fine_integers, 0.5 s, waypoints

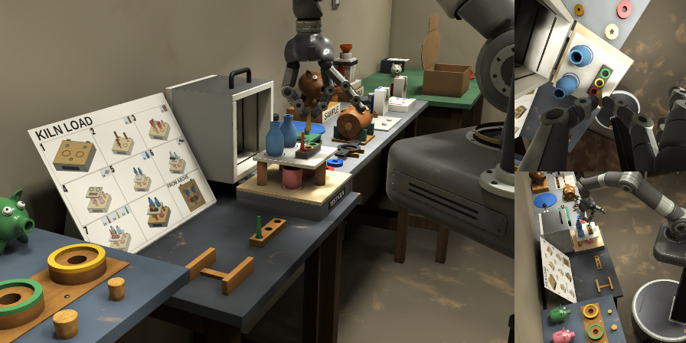R 662 -52 237, -2 -3 -100, -48 -88 3, 3, tips 0 -15 176, 30 116 164, 0 12 178, -30 117 164. Base. Camera -431 701 534, 83 -46 -32, -49 -87 0
66230,-5238,23673,30158,-7695,-140,344,0,-1464,17609,3034,11633,16362,0,1210,17823,-3034,11659,16357,0,0,0

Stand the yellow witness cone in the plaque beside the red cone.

66627,-5300,19943,30350,-7141,-7,0,0,-1197,17527,3034,11599,16387,0,771,17668,-3034,11714,16311,-2,0,-4
